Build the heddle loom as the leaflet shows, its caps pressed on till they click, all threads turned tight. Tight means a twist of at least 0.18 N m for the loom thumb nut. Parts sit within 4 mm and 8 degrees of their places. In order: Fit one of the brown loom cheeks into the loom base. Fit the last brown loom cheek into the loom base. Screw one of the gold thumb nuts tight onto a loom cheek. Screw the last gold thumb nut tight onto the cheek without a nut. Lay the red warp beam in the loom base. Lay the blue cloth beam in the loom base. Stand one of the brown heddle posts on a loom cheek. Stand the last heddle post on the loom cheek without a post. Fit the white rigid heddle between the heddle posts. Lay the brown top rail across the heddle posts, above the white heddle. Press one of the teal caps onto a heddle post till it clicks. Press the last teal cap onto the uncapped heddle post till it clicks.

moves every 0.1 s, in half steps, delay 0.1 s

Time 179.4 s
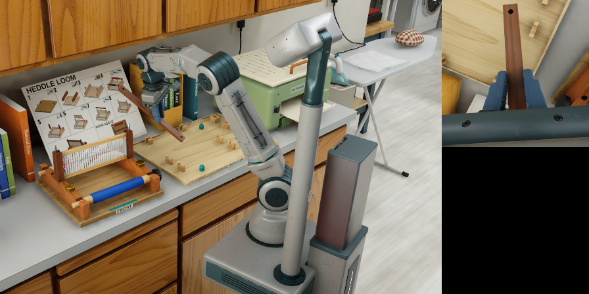C528 R455711687507599512452514414021e506640612

R439442413478574528500
R439442413476574526500e510492477
R439444415474574522500e508494477
R435446413470574521500e506496479
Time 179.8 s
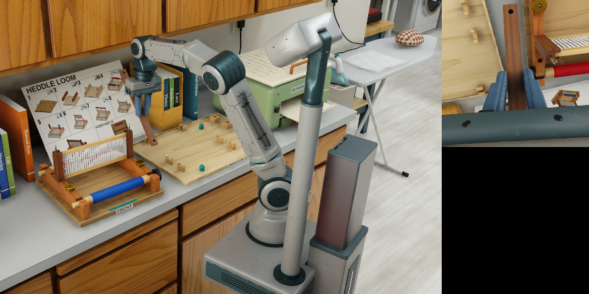C528 R443699669490599497414490450021e509638607

R433452413463576519500e504496482
R429462416459578515500
R427472416457578512500
R425486420453576508500
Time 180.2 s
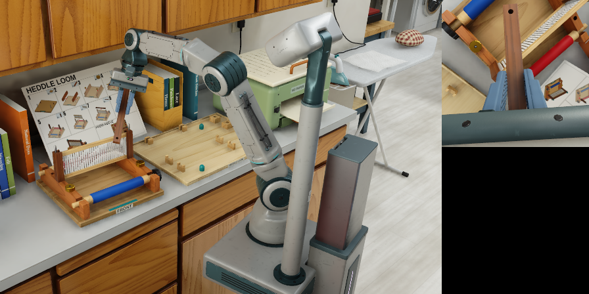C528 R428691651473594480404474507021e509638604

R423498424450574506500
R422516430446572503500
R422530434444568499500
R431540446450556496500
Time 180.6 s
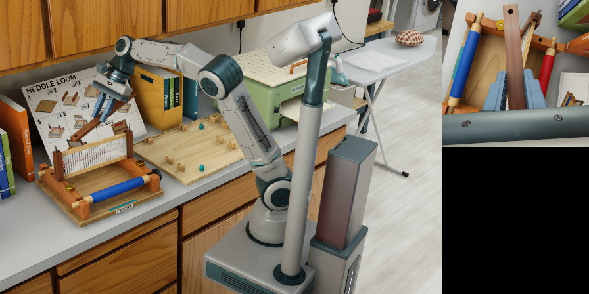C528 R412693636457583464422486561021e505640602

R445538462462544497500e471518488
R470526480478524498500
R490508495
R500500502498502500500
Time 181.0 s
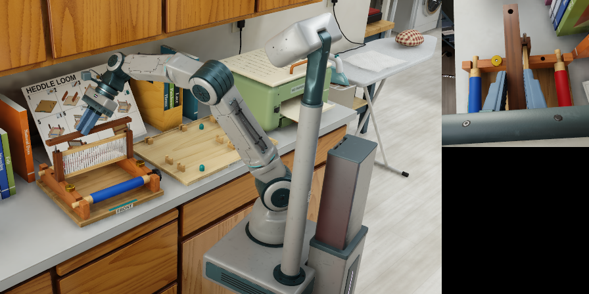C528 R404698631451576458435500576021e501642600

hold
hold
R503504516
R505508532
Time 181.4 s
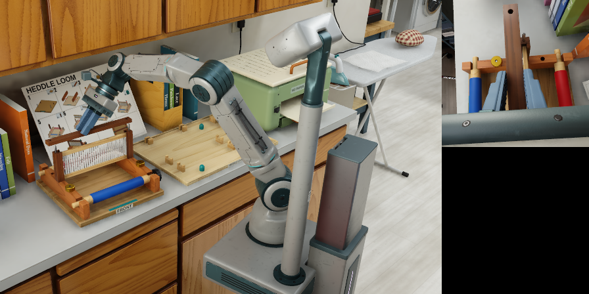C528 R405698632450576458436500577021e500642601

R503516534
R502520524
R501526512
R500526506
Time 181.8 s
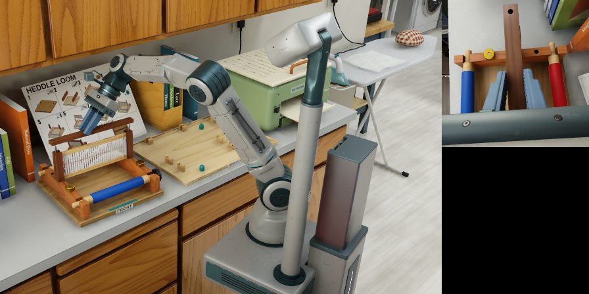C528 R405702637450576458436500577021e498644603

R500518502
hold
hold
hold
R500516500
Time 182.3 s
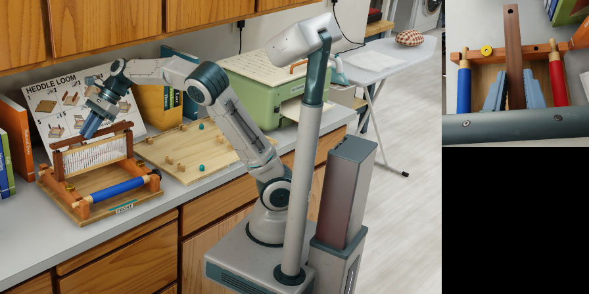C528 R405705637450576458436500577021e497644603

R502530500
R502526500
hold
hold
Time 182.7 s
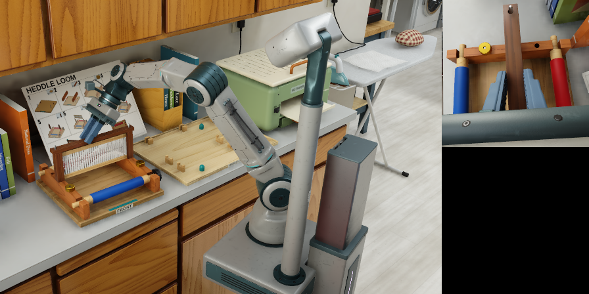C528 R405709637450576458436500577021e497645603

R498502500500500500517
hold
hold
hold
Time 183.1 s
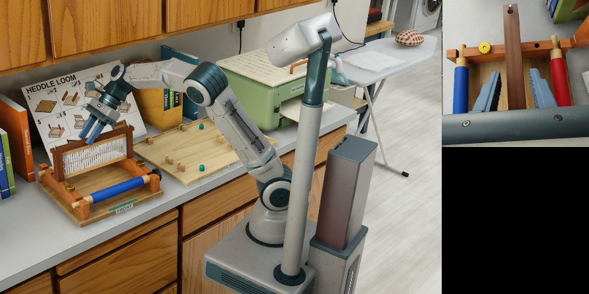C528 R405709637450576458436500577038e497645603

hold
hold
R502474504
R509450511500504500500
R531450540500512500500e528482502
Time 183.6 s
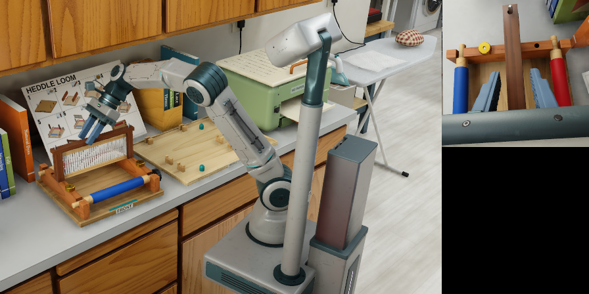C528 R405706638450576459436500577038e498644604

R554468568500522500500e537478505
R567482585500528500500e541476509
R570484589500530500500
R570488591500530500500
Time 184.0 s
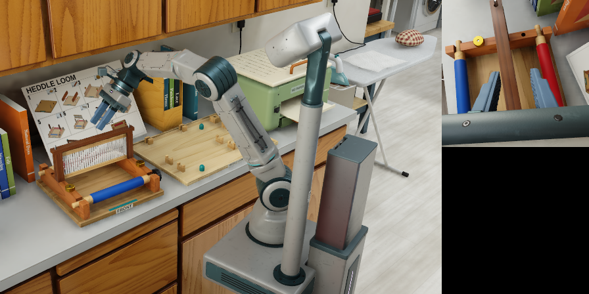C528 R416699651444576467449500586038e506639605

R570492591500530500500
R572494590500530500500
R572494590502530500500e523490512
R570496591502528500500e515494513
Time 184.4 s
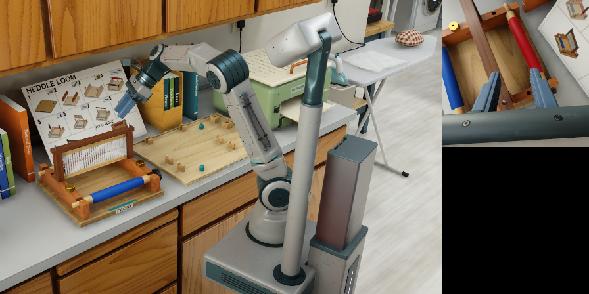C528 R431698670438576479469500595038e513636609

R570496589500528500500e511496517
R572498590500530500500e510498519
R572498590500530500500
R572500588500530500500
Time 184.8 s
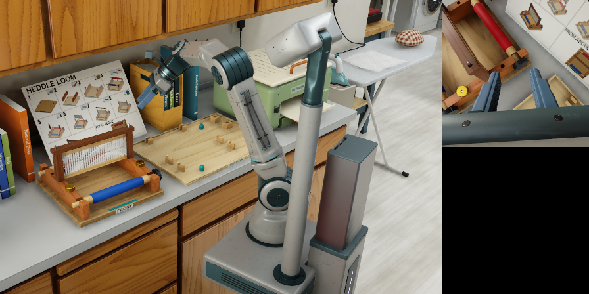C528 R446697688435576493489500599038e515636613

R572502590500530500500
R572508590500530500500
R572514590500532500500e485512531
R570522589502532500500
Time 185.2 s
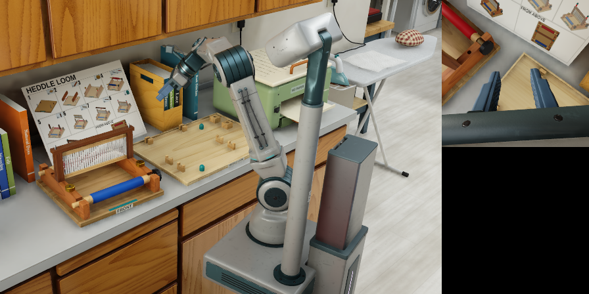C528 R461698707435575507511501599038e514637619

R569530587502532500500
R569540585500532500500
R567548583500534500500
R563558577500534500500e474528544
